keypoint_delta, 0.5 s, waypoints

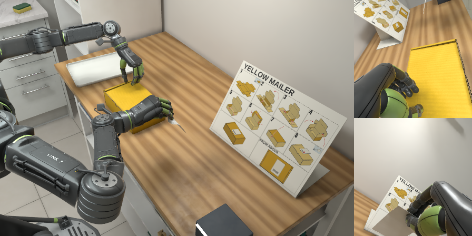R -40 691 842, 62 67 41, 56 -74 37, 0, tips 15 42 123, 20 52 125, 5 53 124, -12 49 120, -28 51 109. L -202 788 1175, -10 98 -18, -88 0 48, 21, tips 15 -29 125, 21 -65 126, 4 -65 125, -12 -65 122, -27 -67 109. Base. Camera 1761, 0 65 76, 100 0 0

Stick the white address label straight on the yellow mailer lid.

R406507652500497506499496506t502509497i500491496m500496498l500500500 L501500501503501498495501502t500500500i500500499m500500499r500500500l500500500 B500500500
